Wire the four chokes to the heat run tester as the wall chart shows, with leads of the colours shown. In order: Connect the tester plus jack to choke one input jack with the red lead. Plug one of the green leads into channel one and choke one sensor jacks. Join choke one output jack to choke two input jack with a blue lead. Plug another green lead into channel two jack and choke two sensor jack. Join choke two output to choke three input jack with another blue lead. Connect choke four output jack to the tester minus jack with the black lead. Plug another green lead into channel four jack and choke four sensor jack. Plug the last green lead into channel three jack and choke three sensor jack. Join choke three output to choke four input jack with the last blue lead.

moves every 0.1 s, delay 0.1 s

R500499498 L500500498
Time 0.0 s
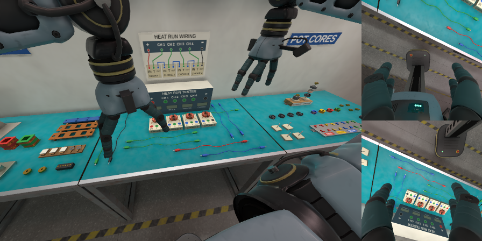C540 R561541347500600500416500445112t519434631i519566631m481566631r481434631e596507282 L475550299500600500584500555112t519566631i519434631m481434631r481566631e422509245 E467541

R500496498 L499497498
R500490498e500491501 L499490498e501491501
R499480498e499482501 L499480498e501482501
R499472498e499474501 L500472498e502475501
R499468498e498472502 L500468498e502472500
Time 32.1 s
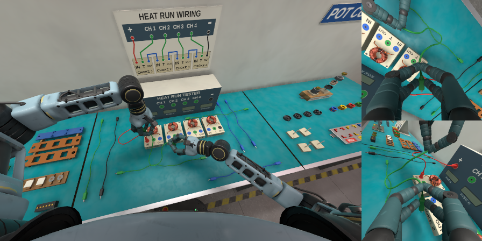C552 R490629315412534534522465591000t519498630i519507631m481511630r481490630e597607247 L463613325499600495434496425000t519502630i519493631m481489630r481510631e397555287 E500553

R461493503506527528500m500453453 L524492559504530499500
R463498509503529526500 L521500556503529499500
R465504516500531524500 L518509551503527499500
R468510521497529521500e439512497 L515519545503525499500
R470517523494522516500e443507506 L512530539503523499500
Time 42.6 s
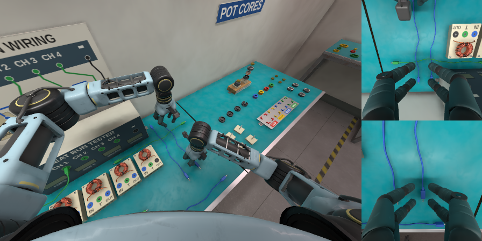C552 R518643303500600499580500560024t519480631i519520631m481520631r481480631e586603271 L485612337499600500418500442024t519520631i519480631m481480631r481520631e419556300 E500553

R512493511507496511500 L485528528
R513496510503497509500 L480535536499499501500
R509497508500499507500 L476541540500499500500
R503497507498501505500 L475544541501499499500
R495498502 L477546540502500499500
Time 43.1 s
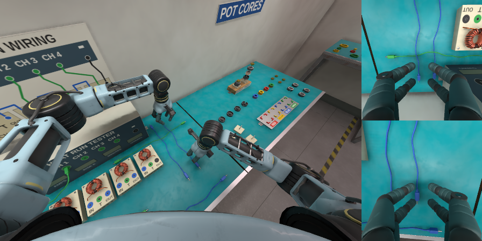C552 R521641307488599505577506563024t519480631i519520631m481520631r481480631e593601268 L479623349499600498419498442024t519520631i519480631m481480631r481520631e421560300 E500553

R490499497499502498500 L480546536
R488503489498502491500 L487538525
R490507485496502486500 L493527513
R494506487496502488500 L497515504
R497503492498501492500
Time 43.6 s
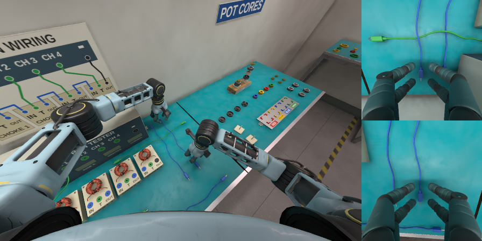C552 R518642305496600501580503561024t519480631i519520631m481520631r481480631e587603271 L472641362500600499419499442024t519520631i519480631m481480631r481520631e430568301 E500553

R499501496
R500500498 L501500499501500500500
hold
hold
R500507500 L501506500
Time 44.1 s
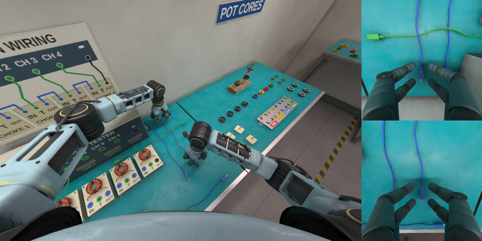C552 R518642303500600500580500560024t519480631i519520631m481520631r481480631e585603272 L472642362500600500419500442024t519520631i519480631m481480631r481520631e430569301 E500553

R501514500500499501500 L501514500
R501520500500498501500 L502519500
R502520500 L501520500
R501518499 L501518500
R501515499t500505500i500495500m500495500r500506500 L500515500t500495500i500505500m500504500r500495500
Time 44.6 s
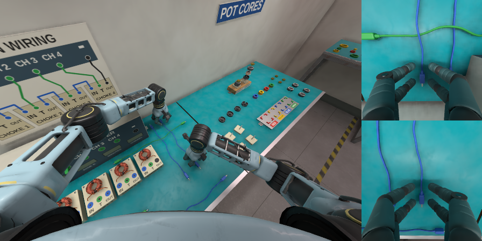C552 R518649304500600500579500561024t519480631i519520631m481520631r481480631e586604270 L472649363500600500419500442024t519520631i519480631m481480631r481520631e434572300 E500553

R500511499 L501510499
Rt500505500i500495500m500495500r500506500 L500506499t500495500i500505500m500504500r500495500
Rt500505500i500495500m500495500r500506500 Lt500495500i500505500m500504500r500495500
Rt500505500i500495500m500495500r500506500 Lt500495500i500505500m500504500r500495500
Rt500505500i500495500m500495500r500503500 Lt500495500i500505500m500504500r500495500
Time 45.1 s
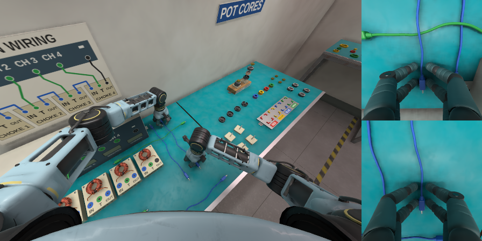C552 R518652304500600500579500562012t519486631i519514631m481515631r481486632e586604269 L473652363500600500419500442013t519514631i519485631m481484631r481515631e436573300 E500553

Rt500505500i500495500m500500499r500501499 Lt500495500i500505500m500504500r500495500
Rt500505500i500495500m500500499 Lt500495500i500505500m500499500r500500499
Rt500505500i500495500 Lt500495500i500506500m500499500r500500499
Rt500501500i500499500m500497500r500504499 Lt500495500i500506500
Rt500515491i500476486m500474487r500526486 Lt500494500i500507500
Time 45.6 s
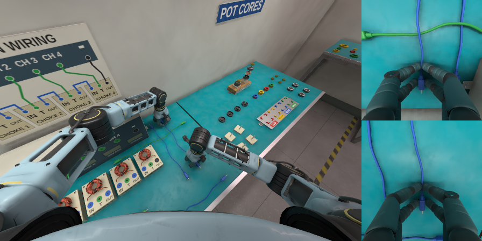C552 R518652304500600500579500561000t519493631i519508632m481515631r481487631e586604269 L473652363500600500419500442000t519508632i519491632m481485631r481513631e436573300 E500553

Rt500529479i500459465m500456467r500544466 Lt500491496i500513494m500512496r500489496
Rt500536469i500452447m500449449r500550448 Lt500475484i500536475m500535479r500466480
R500500500m500450449 Lt500463470i500549451m500548458r500453459
Rt499534471i500455449 Lt500460465i500551442m500549450r500451450
Rt500533472r500548449 Lt500462466m500549450
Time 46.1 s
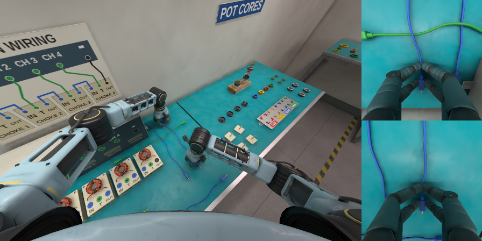C552 R518652304499600500579500561000t519496629i519505630m481512631r481490631e586604269 L473652363500600500419500442000t519506632i519493632m481488631r481510630e436573300 E500553

Lt500465469i500548444
Lt499466471
R500498499 L500498498
R500489499 L500489499e496492501
R500478501501499501500 L500478498501499499500t500466471e488487503
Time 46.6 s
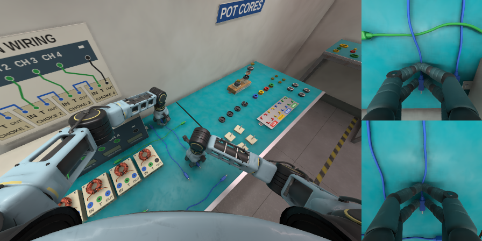C552 R518652304499600500579500561000t519496629i519505630m481512631r481490631e586604269 L473652363500600500419500442000t518502629i519494632m481488631r481510630e436573300 E500553

R501471508507494505500 L501469495502496495500
R502470516514488510500 L503467490504493491500
R506474522519480513500 L508469486507492486500
R511478523521474514500e542478490 L515472484510492482500
R519483520519469513500e547472486 L523475483514493477500
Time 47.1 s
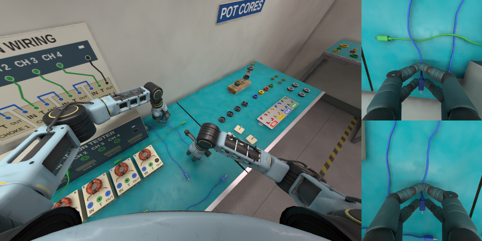C552 R519641310487598514569498573000t519496629i519505630m481512631r481490631e592601269 L475641361510599506424512436000t518502629i519494632m481488631r481510630e424568299 E500553

R525488516516466511500 L531477483517495473500
R531494511512467509500 L536478482519497469500
R535497507508469509500 L539479482520499466500
R536498505505474510500 L537480481520500464500
R535497506504479513500 L533480479519500462500
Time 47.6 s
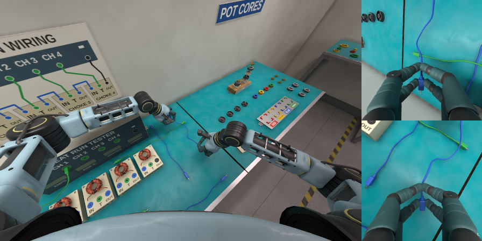C552 R530638316464591521530491595000t519496629i519505630m481512631r481490631e611588262 L489631355546583531441555441000t519502629i519494632m481488631r481510630e406571290 E500553

R531493508503485517500 L525480476517499461500
R526489511504491520500 L515480473515497461500
R518483516506498524500 L501480470512494460500
R510478520507504527500 L489481468508491460500
R500476522508509529500 L475482468503487461500
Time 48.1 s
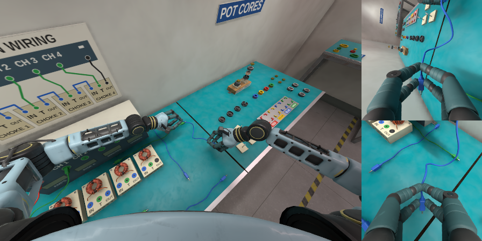C552 R540633320438576518517491598000t519496629i519505630m481512631r481490631e621576253 L497622345578539548483588455000t519502629i519494632m481488631r481510630e396581275 E500553

R492476523509514530500 L466483470499485462500
R483478521508518530500 L460484473495482463500t500467471i500548444
R476482517507521530500 L459483477492481464500
R470486510505523529500 L461482482490480465500t500466471
R467490504504524527500 L465480486489479466500
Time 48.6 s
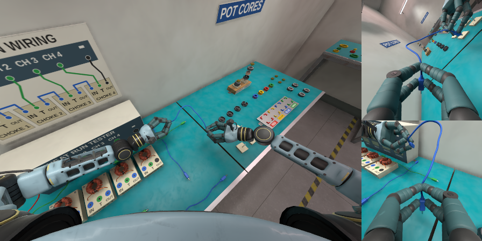C552 R533623331419538544545494589000t519496629i519505630m481512631r481490631e621581246 L482613334573498568545577454000t519502629i519494632m481488631r481510630e386585253 E500553

R465492498504525524500 L472478489489478466500
R465492493504526522500 L479477492490477466500
R467491488505528519500 L487476494491476467500
R469489485506529516500e462541466 L493476495492475468500
R474487482506530511500e458538465 L499476496492473470500
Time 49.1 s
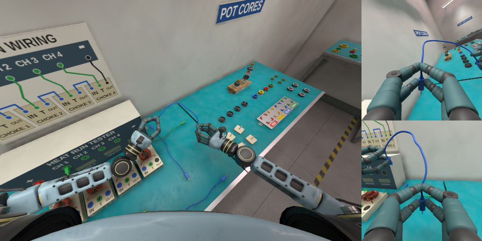C552 R520619329434511574575506566000t519496629i519505630m481512631r481490631e610597236 L473602331543481588586539466000t519502629i519494632m481488631r481510630e388590244 E500553

R478485481506530507500e453535464 L504477495492471471500e543547491
R483483479506530502500e452530465 L509477493490469474500
R487481479506530498500 L512478490488469477500
R490481479505527495500 L514481488486471481500
R493483481504522494500 L513485488486476485500
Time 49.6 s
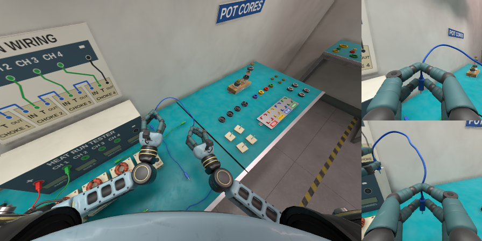C552 R514613323466503594594505534000t519496629i519505630m481512631r481490631e595608224 L475593329500484599600504500000t519502629i519494632m481488631r481510630e404606241 E500553

R496488487502514496500 L510490491489484490500
R498494493501507498500
L502498498
hold
hold
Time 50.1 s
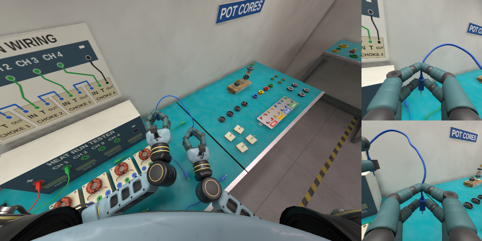C552 R513610319482502598598500518000t519496629i519505630m481512631r481490631e583611218 L478591327481497598598494519000t519502629i519494632m481488631r481510630e424616239 E500553

hold
B498500503
B494502512
B487504525
B481505538
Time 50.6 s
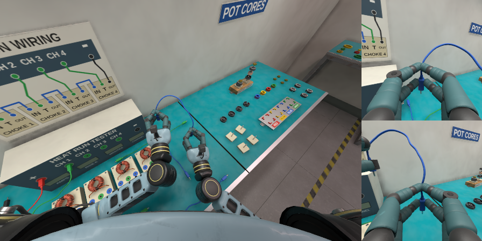C552 R513610319482502598598501518000t519496629i519505630m481512631r481490631e583611217 L477591327481497598598494519000t519502629i519494632m481488631r481510630e423615240 E500553

Ri500455450 B475506549
B469508558
B465509566
B463509572
B461508575
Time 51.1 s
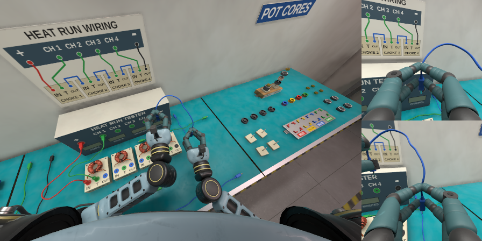C552 R513610319482501598598500518000t519496629i519505630m481512631r481490631e584611217 L478591327481497598598494519000t519502629i519494632m481488631r481510630e425616243 E500553

B461508575
B462509573
B464509569
R500500500 B467508563
B471507555
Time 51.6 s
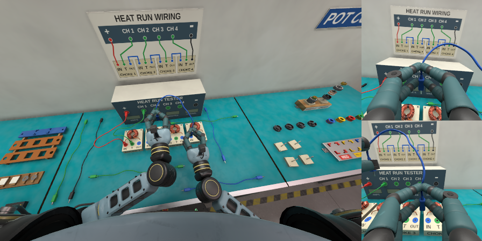C552 R513610319482501598598500518000t519496629i519505630m481512631r481490631e584612218 L478591327481497598598494519000t519502629i519494632m481488631r481510630e425616243 E500553

B477506545
B483504533
R501500501500500500500 B490502520
hold
hold
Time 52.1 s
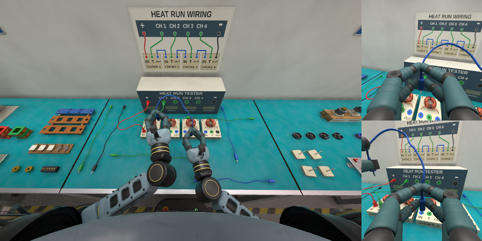C552 R513609319482501598598500518000t519496629i519505630m481512631r481490631e584612219 L478590327481497598598494518000t519502629i519494632m481488631r481510630e424616241 E500553

R501501502
hold
hold
hold
hold
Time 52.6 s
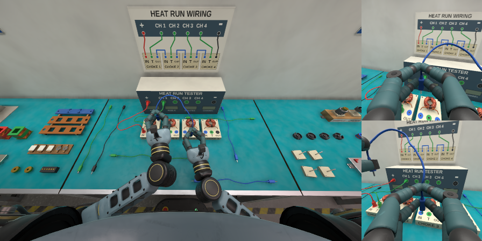C552 R513610319482501598598500518000t519496629i519505630m481512631r481490631e584612218 L478591327481497598598494519000t519502629i519494632m481488631r481510630e423616240 E500553

hold
R500504506500501500500 L498517500500499501500
R499508514501502500500 L495535500
R496512522 L489554498
R492513526 L484565494
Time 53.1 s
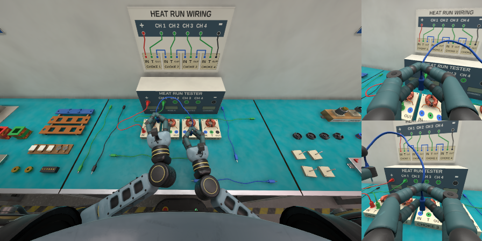C552 R513612323483500599599500517000t519496629i519505630m481512631r481490631e581613221 L476600327480497598598495519000t519502629i519494632m481488631r481510630e421615237 E500553

R489511524 L481570488498501499500e477491487
R487508519500500501500 L481571486496501499500e480491489
R487504511 L482568498497502499500e487494498
R488503505500501501500 L483560514499502499500e496498508
R488508501499501501500 L486541530501501499500e502501517
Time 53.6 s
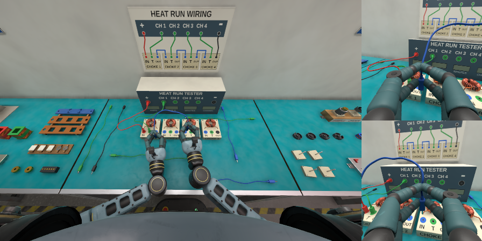C552 R508615330484500599599501516000t519496629i519505630m481512631r481490631e576616226 L470626325482499598598495518000t519502629i519494632m481488631r481510630e414612234 E500553

R486514501 L489520538501500500500
R483522504499499500500 L492505539501500501500
R481526506500497498500 L494498533
R485520505 L496497521
L498497510500500500500
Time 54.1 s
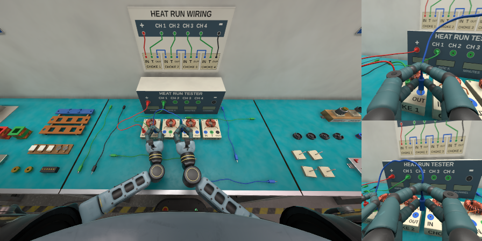C552 R502623332483501599599500517000t519496629i519505630m481512631r481490631e571617229 L465633339482497598598495517000t519502629i519494632m481488631r481510630e416613241 E500553

R497504500
hold
hold
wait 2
R501499499
hold
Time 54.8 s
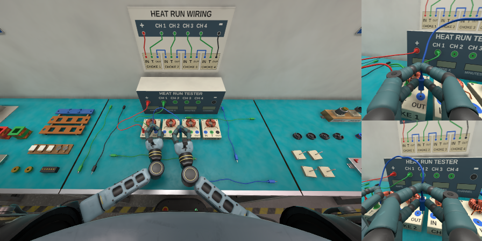C552 R500625332482501598598500518000t519496629i519505630m481512631r481490631e569617231 L465633341482497598598494517000t519502629i519494632m481488631r481510630e416613243 E500553

R502499499
hold
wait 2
L500500499
L500502500501500501500
L500504501
